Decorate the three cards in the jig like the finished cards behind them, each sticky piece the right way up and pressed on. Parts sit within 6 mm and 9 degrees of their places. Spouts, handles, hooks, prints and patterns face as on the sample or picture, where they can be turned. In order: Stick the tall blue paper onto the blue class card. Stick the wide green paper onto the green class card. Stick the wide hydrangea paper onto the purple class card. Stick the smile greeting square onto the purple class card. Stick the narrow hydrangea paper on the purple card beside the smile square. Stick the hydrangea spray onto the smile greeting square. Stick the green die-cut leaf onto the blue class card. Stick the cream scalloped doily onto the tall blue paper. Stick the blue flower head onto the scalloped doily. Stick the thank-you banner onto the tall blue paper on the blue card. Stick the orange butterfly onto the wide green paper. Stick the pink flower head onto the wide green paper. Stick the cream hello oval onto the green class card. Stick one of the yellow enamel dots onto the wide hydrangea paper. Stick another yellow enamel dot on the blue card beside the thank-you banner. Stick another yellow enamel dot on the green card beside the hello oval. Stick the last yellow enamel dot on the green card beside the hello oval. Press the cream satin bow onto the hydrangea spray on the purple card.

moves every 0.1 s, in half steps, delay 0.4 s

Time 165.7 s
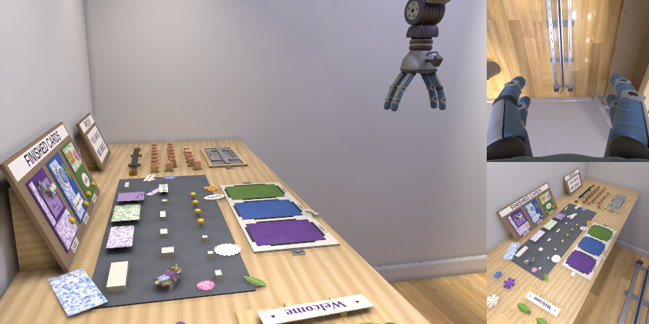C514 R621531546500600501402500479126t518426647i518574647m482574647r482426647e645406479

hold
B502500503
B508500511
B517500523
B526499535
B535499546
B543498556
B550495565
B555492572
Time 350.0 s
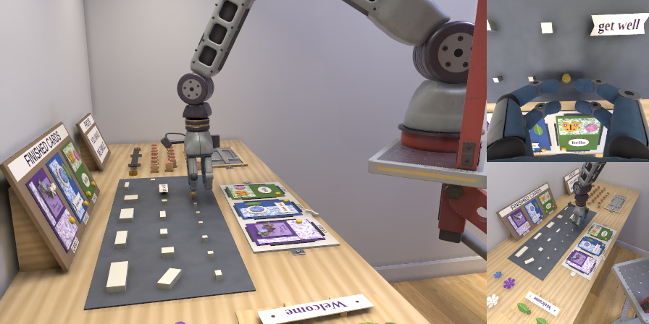C514 R472579502500600501480500598020t518481631i518518630m482518631r482482630e523438494

R502516497
R501522498
R503518499
R500514500
R500508500
hold
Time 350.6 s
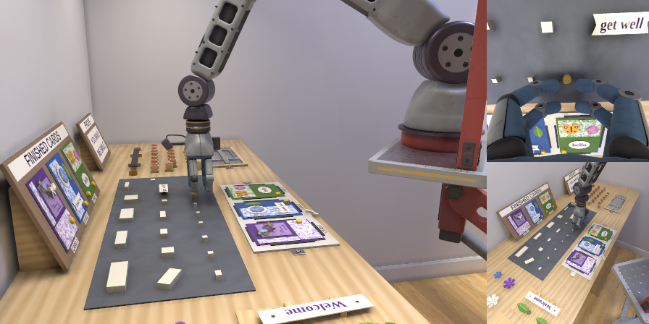C514 R472581502500600500480500598020t518481631i518518630m482518631r482482630e522439494

R500502500
hold
hold
Rt500502500i500499500m500498500r500502500
Rt500505500i500495500m500495500r500505500
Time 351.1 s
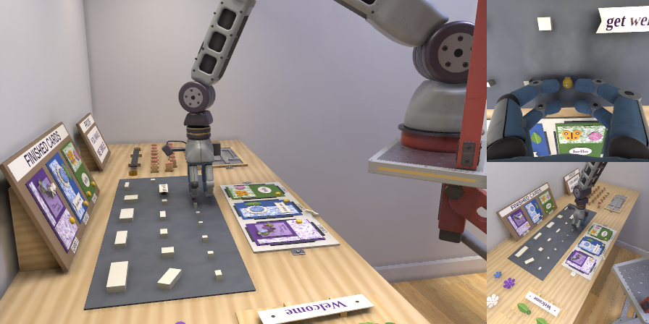C514 R472584502500600500480500598020t518481631i518518630m482518631r482482630e521441494

hold
Rt500504500i500495500m500495500r500505500
Rt500503500i500495500m500495500r500505500
Rt500503500i500495500m500495500r500505500
Rt500498500i500501500m500495500r500505500
Rm500495500r500505500
Rm500495500r500505500
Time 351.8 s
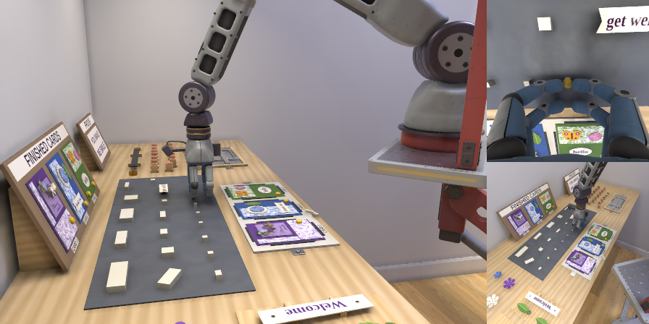C514 R472584502500600500480500598010t518487631i518513630m482512631r482487631e520441494

Rt500503499i500496499m500498499r500501499
Rt500506498i500492497m500496497r500504497
Rm500496496
Rm500496497r500505497
hold
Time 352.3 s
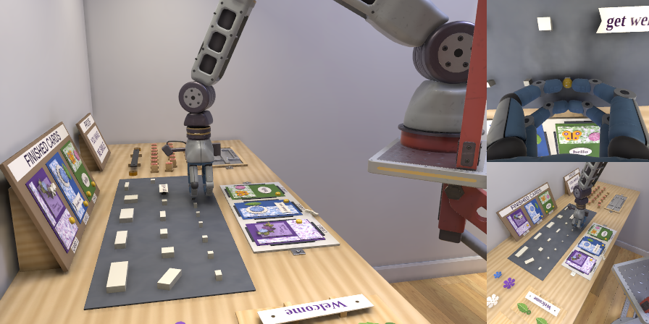C514 R472584502500600500480500598012t518485631i518514631m482506631r482493631e520441494

Rr500504498
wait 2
R501500503
R499500506
R499498506
hold
R499496502
R499492502
R499486502
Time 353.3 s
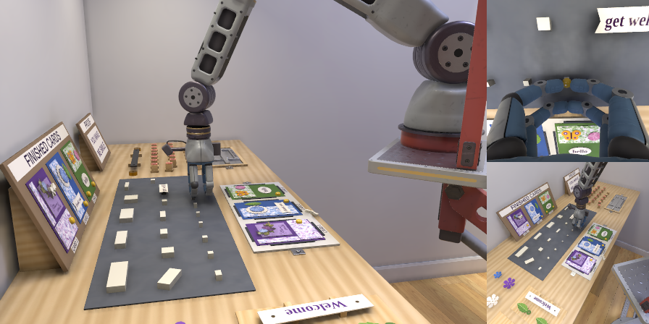C514 R472584502500600500480500598008t518487631i518511630m482506630r482494630e521441494

R502482501
R512480507
R529482514
R551486527
R570488535
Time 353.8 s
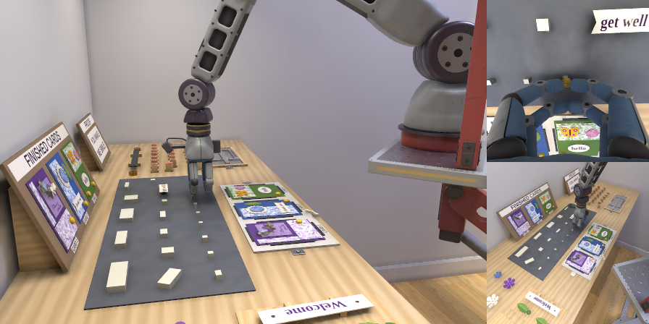C514 R472582503500600500480500598008t518487631i518511631m482506630r482494630e521440495

R589492546
R601496553t500505497i500495498
R608500557
R609504555
R602510551
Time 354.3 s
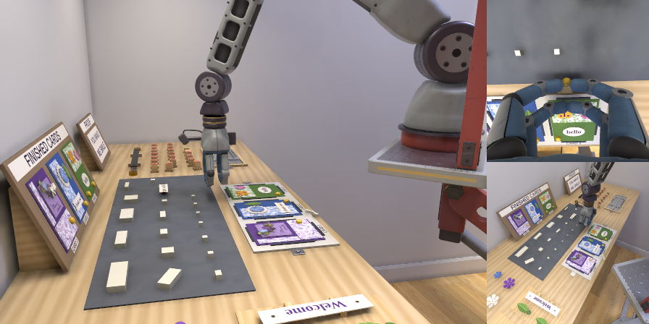C514 R484578509500600500480500598008t518487631i518511631m482506630r482494630e526433498

R594516549
R578520540
R563522531
R539524520
R523522513
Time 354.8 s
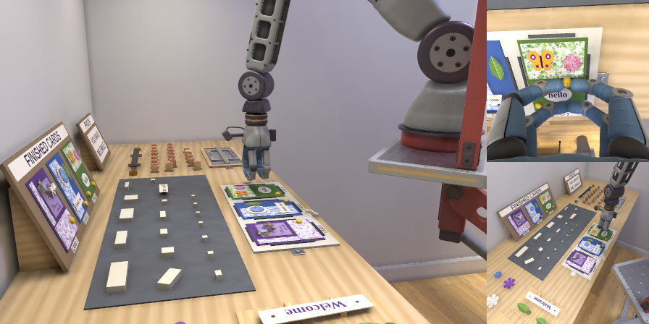C514 R510579523500600500480500598008t518487631i518511631m482506630r482494630e536427510

R510516503
hold
hold
hold
hold
